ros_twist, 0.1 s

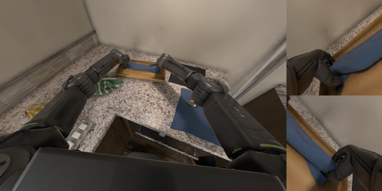R 747 -48 937, 22 0 -98, 98 2 22, 41, tips 12 12 104, 18 65 105, 3 65 105, -10 65 102, -23 66 92. L 769 201 938, 22 -1 -98, -98 4 -22, 40, tips 12 -12 104, 18 -65 105, 3 -65 106, -10 -65 102, -24 -67 92. Base. Head 6 54. Camera 126 8 1422, 58 6 -81, 10 -100 0

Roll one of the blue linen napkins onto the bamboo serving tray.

right_twist: {linear: {x: 0.000, y: 0.000, z: 0.000}, angular: {x: 0.00, y: 0.00, z: 0.00}}
right_gripper: {position: 0.052}
right_thumb: {thumb_x: 0.000, thumb_y: 0.000, thumb_z: 0.000}
right_index: {index_x: 0.000, index_y: 0.000, index_z: 0.000}
right_middle: {middle_x: 0.000, middle_y: 0.000, middle_z: 0.000}
right_ring: {ring_x: 0.000, ring_y: 0.000, ring_z: 0.000}
right_little: {little_x: 0.000, little_y: 0.000, little_z: 0.000}
left_twist: {linear: {x: -0.003, y: -0.001, z: 0.002}, angular: {x: 0.00, y: 0.00, z: 0.00}}
left_gripper: {position: 0.051}
left_thumb: {thumb_x: 0.000, thumb_y: 0.000, thumb_z: 0.000}
left_index: {index_x: 0.000, index_y: 0.000, index_z: 0.000}
left_middle: {middle_x: 0.000, middle_y: 0.000, middle_z: 0.000}
left_ring: {ring_x: 0.000, ring_y: 0.000, ring_z: 0.000}
left_little: {little_x: 0.000, little_y: 0.000, little_z: 0.000}
cmd_vel: {linear: {x: 0.000, y: 0.000}, angular: {z: 0.00}}
head: {pan: 0.00, tilt: 0.00}
